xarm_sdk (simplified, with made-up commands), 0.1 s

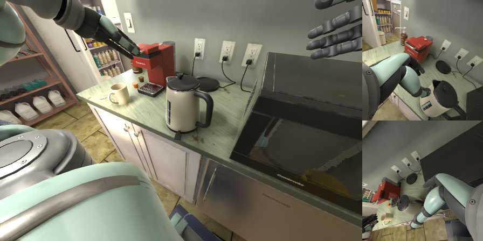R 383 38 398, -8 87 -48, 92 -12 -38, 96, tips 15 -12 123, 21 106 124, 4 106 125, -13 107 122. L 347 415 317, 56 -47 -68, -53 -84 13, 47, tips 15 -16 124, 21 -78 125, 4 -79 125, -12 -81 122. Camera 112 52 416, 57 46 -68, 63 -78 -1
right.set_servo_cartesian([383.1, 37.6, 398.2, -141.6, -52.3, 50.4])
right.set_gripper_position(850)
right.move_thumb(14.9, -12.0, 123.1)
right.move_index(21.1, 105.6, 124.2)
right.move_middle(3.9, 106.3, 125.3)
right.move_ring(-12.6, 106.7, 121.6)
left.set_servo_cartesian([347.1, 415.0, 317.0, 168.9, -46.0, -24.2])
left.set_gripper_position(418)
left.move_thumb(15.4, -16.4, 124.3)
left.move_index(20.9, -78.3, 125.4)
left.move_middle(4.1, -78.9, 125.1)
left.move_ring(-12.4, -81.1, 121.6)

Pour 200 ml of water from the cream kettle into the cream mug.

right.set_servo_cartesian([383.3, 37.6, 398.1, -141.6, -52.3, 50.4])
left.set_servo_cartesian([359.0, 392.3, 310.5, 173.5, -43.0, -35.4])
left.set_gripper_position(460)
left.move_thumb(15.3, -13.3, 124.4)
left.move_index(20.9, -79.7, 125.6)
left.move_middle(4.1, -80.3, 125.1)
left.move_ring(-12.4, -80.9, 121.6)
